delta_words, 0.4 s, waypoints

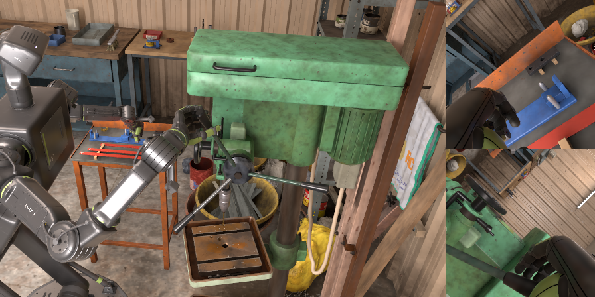R -9 540 954, 83 -1 55, -54 17 82, 40, tips 15 20 124, 21 74 125, 4 75 125, -12 75 122, -27 77 109. L -369 1099 1767, 0 100 0, -7 0 -100, 15, tips 17 -26 107, 17 -68 108, 6 -44 74, -10 -40 66, -21 -39 60. Base. Camera 1864, 2 54 84, 100 -4 0

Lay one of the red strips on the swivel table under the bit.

R right 0 close 15t500508500i500493500m500491500r500491500l500490500 L right 0 close 1t500501499i499500500m500500500r500501500l500500499
